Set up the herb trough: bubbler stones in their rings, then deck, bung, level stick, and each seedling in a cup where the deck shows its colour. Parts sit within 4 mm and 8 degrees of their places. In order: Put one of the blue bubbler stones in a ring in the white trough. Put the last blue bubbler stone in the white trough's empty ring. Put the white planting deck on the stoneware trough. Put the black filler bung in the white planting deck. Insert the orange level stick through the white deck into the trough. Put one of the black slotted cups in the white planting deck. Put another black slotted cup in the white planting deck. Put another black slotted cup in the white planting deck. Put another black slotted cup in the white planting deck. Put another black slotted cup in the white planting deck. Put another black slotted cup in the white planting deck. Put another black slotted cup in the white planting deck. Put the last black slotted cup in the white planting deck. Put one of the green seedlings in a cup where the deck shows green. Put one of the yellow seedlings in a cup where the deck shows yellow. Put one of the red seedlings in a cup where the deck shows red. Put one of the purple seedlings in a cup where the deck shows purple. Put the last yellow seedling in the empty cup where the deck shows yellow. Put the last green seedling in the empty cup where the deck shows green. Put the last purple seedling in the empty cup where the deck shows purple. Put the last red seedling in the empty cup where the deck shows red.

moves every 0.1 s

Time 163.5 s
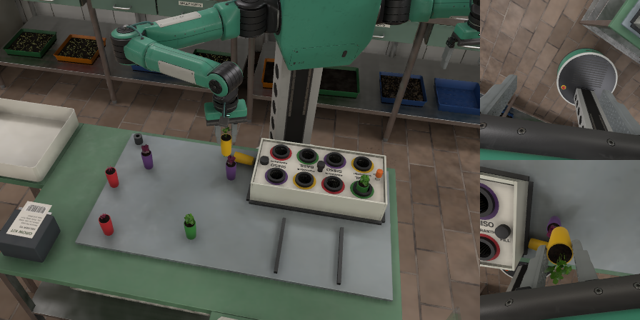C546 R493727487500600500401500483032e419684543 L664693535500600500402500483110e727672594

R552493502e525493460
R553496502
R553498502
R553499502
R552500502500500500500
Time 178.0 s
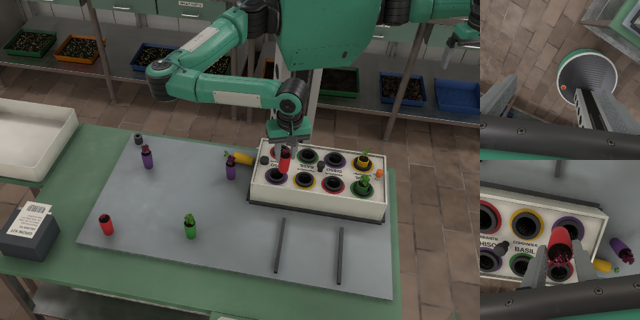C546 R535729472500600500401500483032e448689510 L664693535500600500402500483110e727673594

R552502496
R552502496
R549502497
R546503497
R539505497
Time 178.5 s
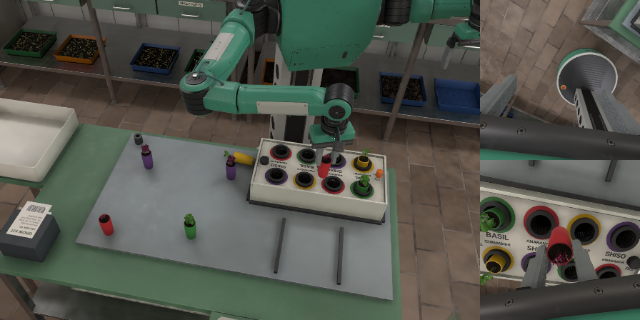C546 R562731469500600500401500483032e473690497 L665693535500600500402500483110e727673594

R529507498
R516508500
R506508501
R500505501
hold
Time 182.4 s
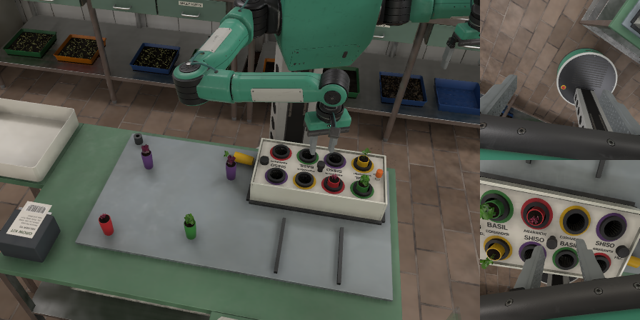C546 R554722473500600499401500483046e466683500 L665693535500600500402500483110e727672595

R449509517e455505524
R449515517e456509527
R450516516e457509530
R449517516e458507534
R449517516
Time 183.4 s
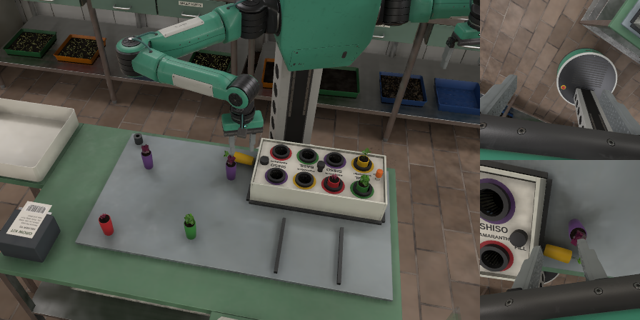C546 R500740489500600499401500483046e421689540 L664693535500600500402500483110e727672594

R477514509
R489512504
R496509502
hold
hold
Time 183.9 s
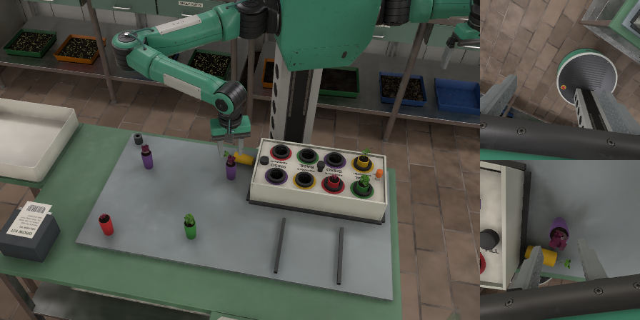C546 R493746492500600500401500483046e417690546 L664693535500600500402500483110e727672594

hold
hold
hold
R501499500
hold
R501499501
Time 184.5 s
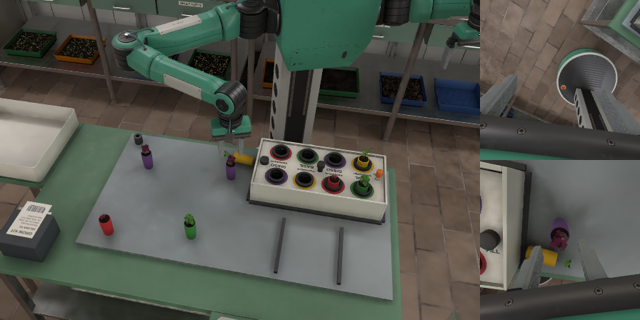C546 R493746491500600499401500483046e418690546 L664693535500600500402500483110e727672594

hold
hold
R500501501
R500504500
R500510500
R500516501
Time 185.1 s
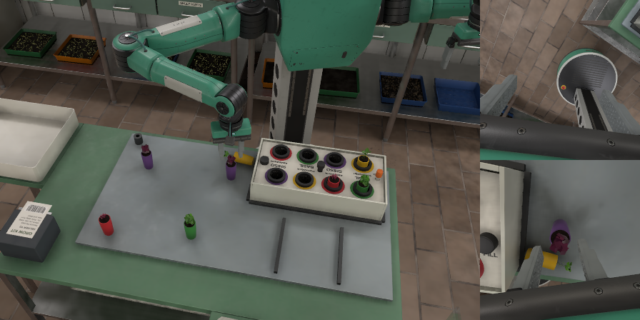C546 R493749491500600499401500483046e418691546 L664693535500600500402500483110e727672594

R500520501
R500520501
R500517501
R500513501500500500500e502501497
R500507501e501500498
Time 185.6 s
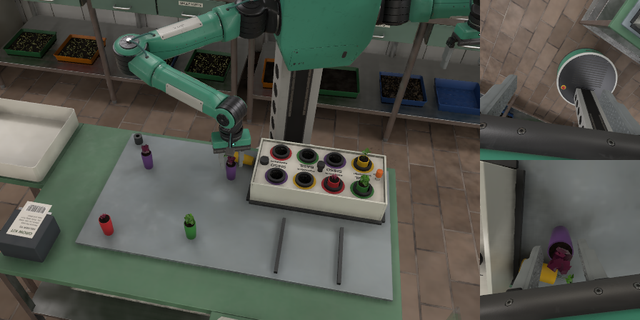C546 R493759491500600500401500483046e418693545 L664693535500600500402500483110e727672594

R500503501e501499498
hold
hold
hold
R500499501500500500484
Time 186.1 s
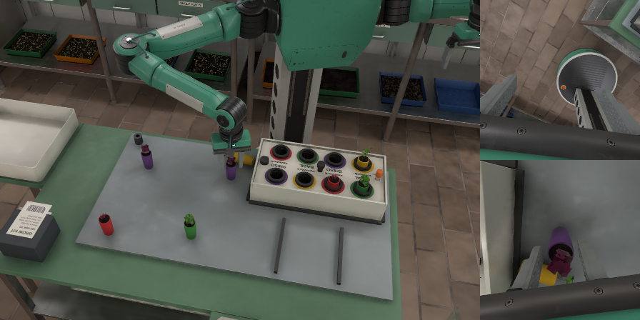C546 R493760491500600500401500483042e418692545 L664693535500600500402500483110e727672594

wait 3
R500500501500500500497
hold
hold
R500490501
R501480501
R504469502
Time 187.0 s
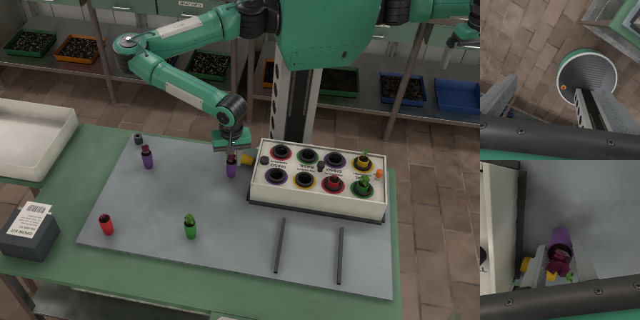C546 R494755491500600500401500483032e418691545 L664693535500600500402500483110e727672594

R509461502
R519457501
R527458501
R535463502
R542470502e526492462
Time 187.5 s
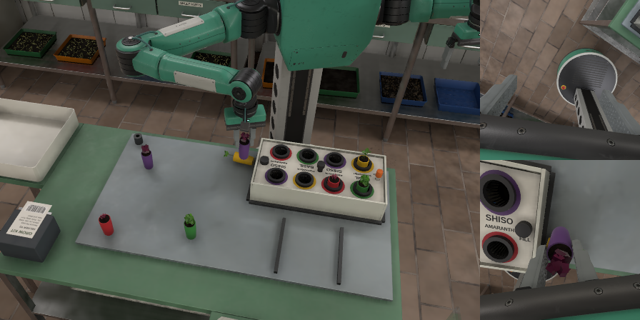C546 R505734492500600500401500483032e424688535 L664693535500600500402500483110e727672594

R547478502e531492459
R549484502e535494458
R550490502e539495461
R550494502500500500500
R550498503
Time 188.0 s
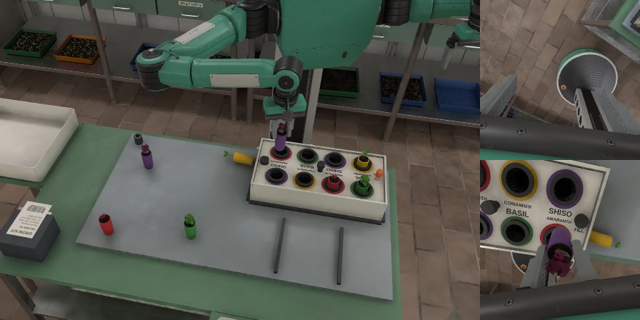C546 R533726492500600500401500483032e444684513 L664693535500600500402500483110e727672594

R551500502
R551502502
R551503502
R548505502
R543508502
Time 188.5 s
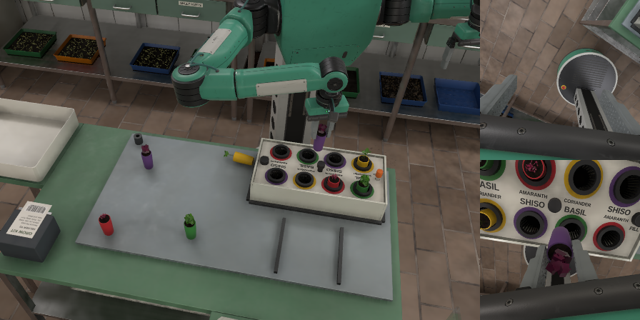C546 R562728493500600500401500483032e470685498 L665693535500600500402500483110e727672594

R534511502
R525513501e525502492
R513512501e513502496
R503510501e505506499
R499505501
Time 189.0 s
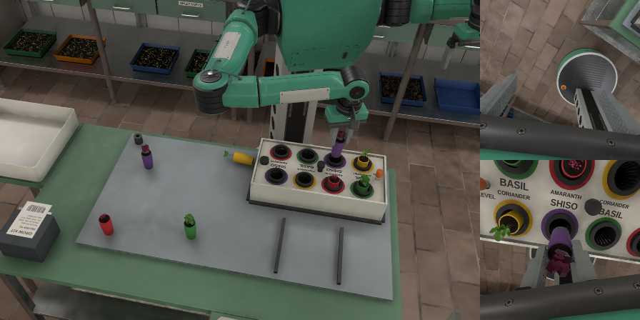C546 R574735493500600500401500483032e481687494 L665693535500600500402500483110e727673594

hold
hold
hold
hold
hold
R497500501
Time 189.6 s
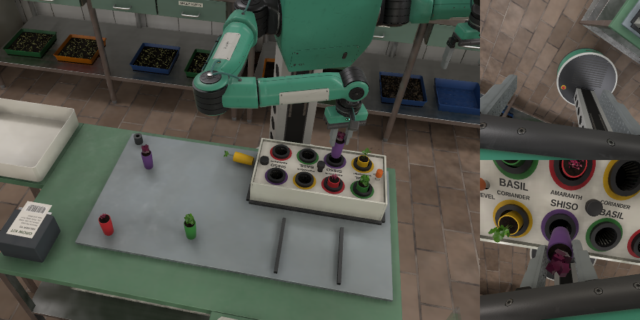C546 R574735493500600500401500483032e481687494 L665693535500600500402500483110e727673594

hold
hold
hold
R499502499
R500507499
R500513500
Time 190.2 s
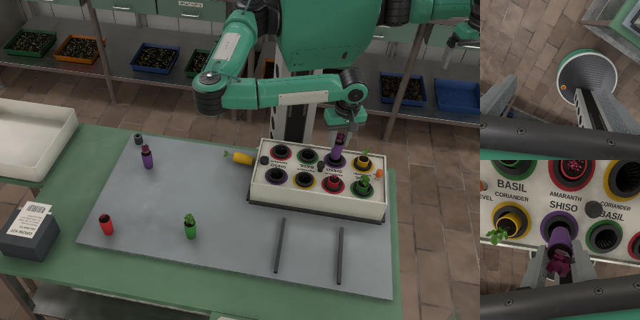C546 R574737493500600500401500483032e481688495 L665693535500600500402500483110e727673594

R499517500
R499520501
R499520501
R499517501
R498513500
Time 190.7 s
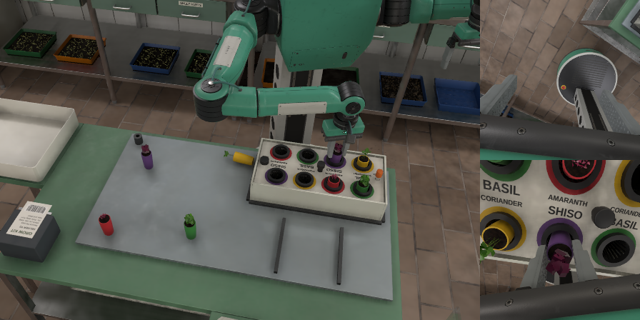C546 R574748493500600500401500483032e481694495 L665693535500600500402500483110e727673594

R499508501
R499504501
R499501501
hold
hold
R499501501500500500510
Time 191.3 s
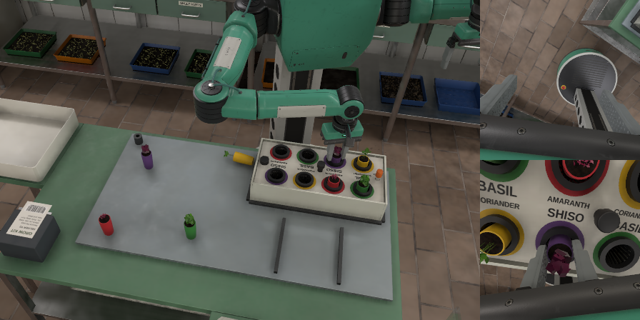C546 R574750493500600500401500483032e481695495 L665693535500600500402500483110e727673594

hold
hold
hold
R498493501
R498484501
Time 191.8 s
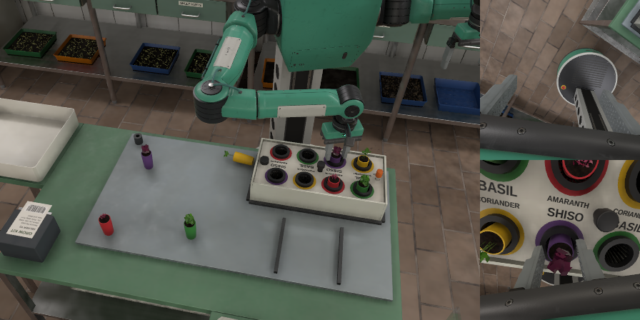C546 R574748493500600500401500483042e481695495 L665693535500600500402500483110e727673594

R499474501
R499465502
R494462502499499500503
R488465504498498499500
R480474505497494497500
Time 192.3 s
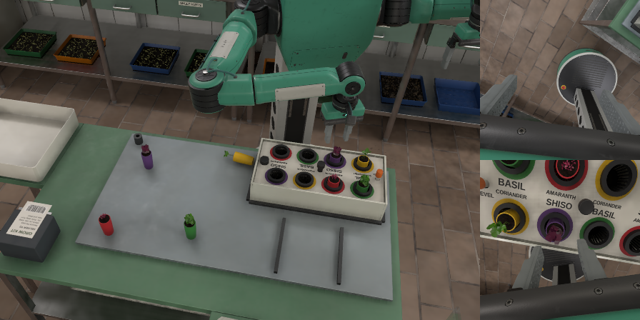C546 R571730494501600498402501480045e478686495 L665693535500600500402500483110e727673594

R472485507494489495500
R465494508492487493500
R461499509492486493500
R460502510492486493500e445505531 Le500500498
R460502510492486493500
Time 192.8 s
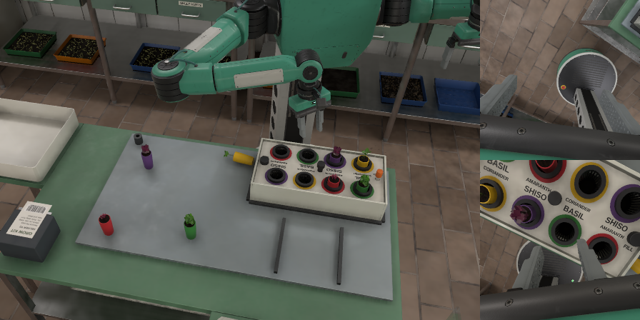C546 R551728498516597485411508455045e453687507 L665693535500600500402500483110e727673594

R459502510492485493500
R459502510492485492500
R460502510492486492500
R460502511492486493500
R461501511492486493500
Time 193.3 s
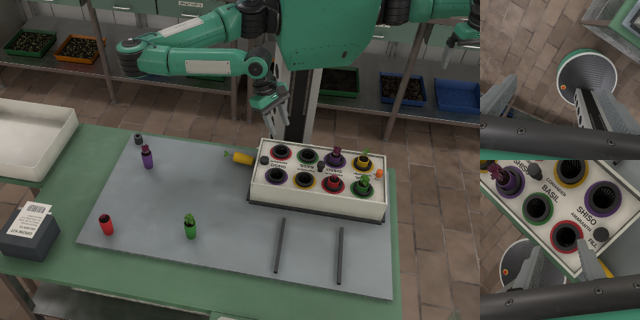C546 R528730503535591477428510431045e423690537 L664693535500600500402500483110e727673594

R461501511492486492500
R461501511492486492500
R461501511492486493500
R461501511491485493500
R461501510491485492500e493486568
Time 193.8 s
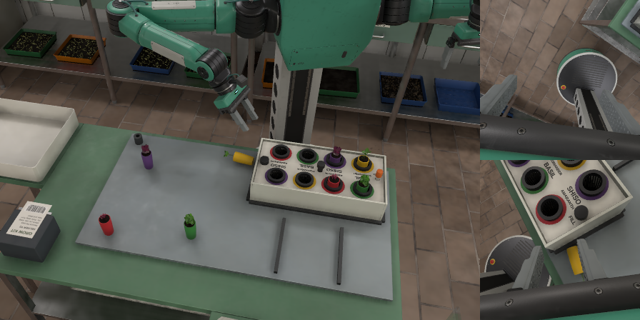C546 R506731509554580475451506413045e407683581 L664693535500600500402500483110e727673594

R464503510491486492500e500492555
R468508509491486493500e502496542
R476517508493488495500
R485527505497494497500
R492537502499498499500
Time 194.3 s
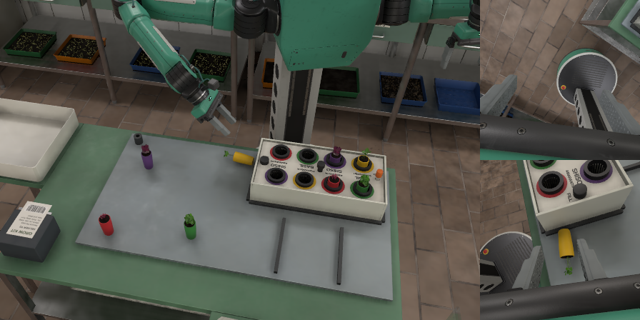C546 R492741512566572478468500405045e407680601 L664693535500600500402500483110e727673594

R499543501
R503541500
R503535500
R502526501
R501517501
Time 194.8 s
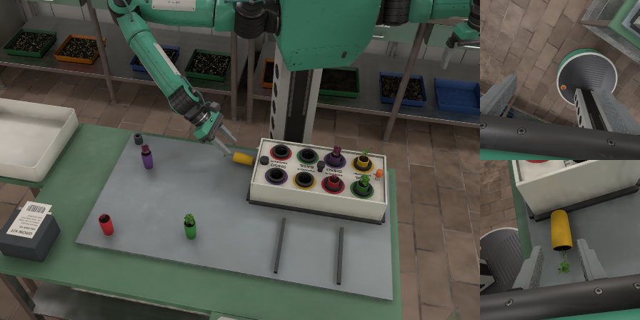C546 R493760512566572478469500405045e407681592 L664693535500600500402500483110e727673594

R500509501
R500503501
hold
hold
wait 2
R501499501
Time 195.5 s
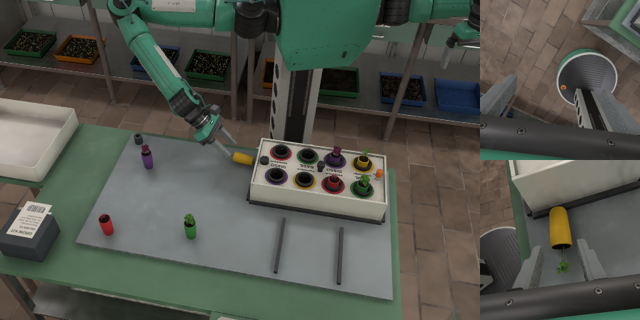C546 R493762512566572478469500405045e407681591 L664693535500600500402500483110e727673594

R502499501
hold
hold
hold
R505504499
R510510497500501500500
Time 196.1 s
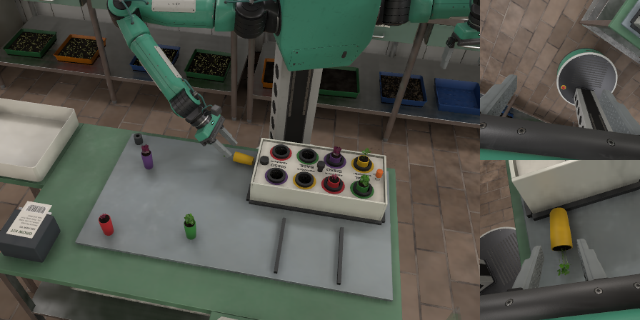C546 R494763512566572478469500405045e407681589 L664693535500600500402500483110e727673594

R514514496
R514514496
R511511497
R507507499
R503503501
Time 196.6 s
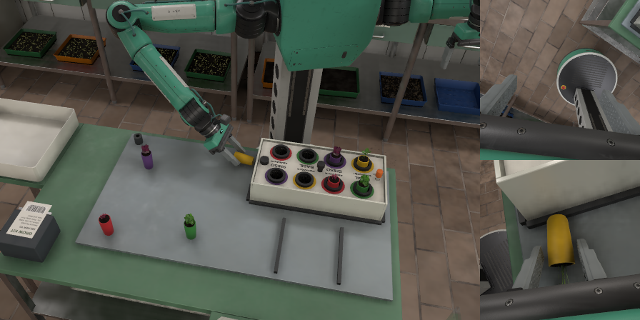C546 R501769510566572478468500405045e407685580 L664693535500600500402500483110e727673594

hold
hold
R500499500500500500485
hold
hold
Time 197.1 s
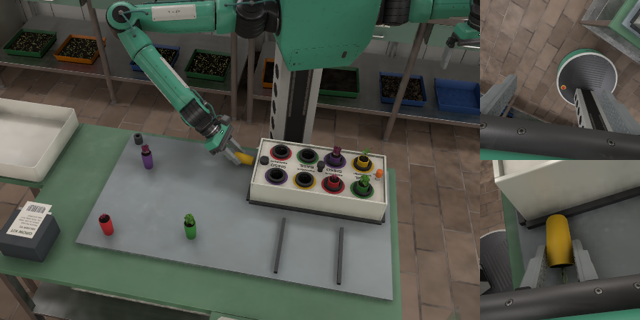C546 R501770509566572478468500405032e407685579 L664693535500600500402500483110e727673594

hold
R500499501500500500497
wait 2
R499490500
R497479498
R494470494
R492466491499500501500
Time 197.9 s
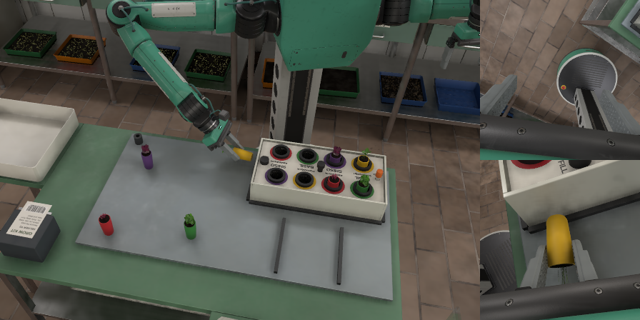C546 R499762508566572478468500405032e407683583 L664693535500600500402500483110e727673594

R491471490499499503500
R491478490499497505500
R490487490498495509500
R490494491497493513500
R490498493497491516500
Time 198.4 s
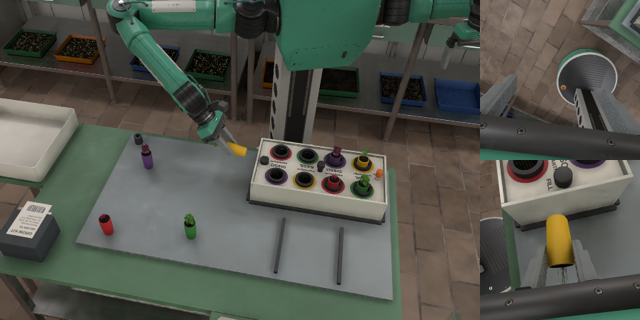C546 R494752502557580480476493403032e407683583 L664693535500600500402500483110e727673594

R490500493497491516500
R490500493496492516500
R490500493496492516500
R490500493497492516500
R490500493497492516500
